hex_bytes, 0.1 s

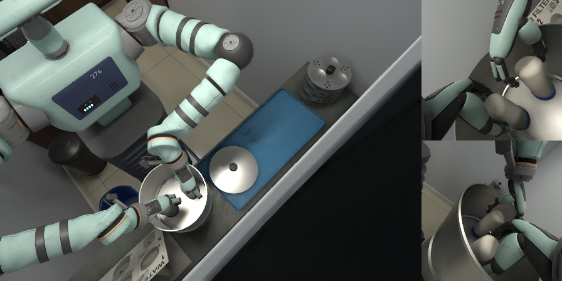R -192 730 71, -1 100 -1, 88 1 48, 53, tips 12 6 104, 17 72 105, 3 72 105. L -120 730 131, -1 100 0, -58 0 82, 53, tips 12 -7 104, 18 -72 105, 4 -72 105. Base. Camera 989, -7 93 36, 100 7 0

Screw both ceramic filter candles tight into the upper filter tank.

8017F38007EF8165CA5788008008008008008008008008007FD8017F97FC7EC5D0592800800800800800800800800800800800800
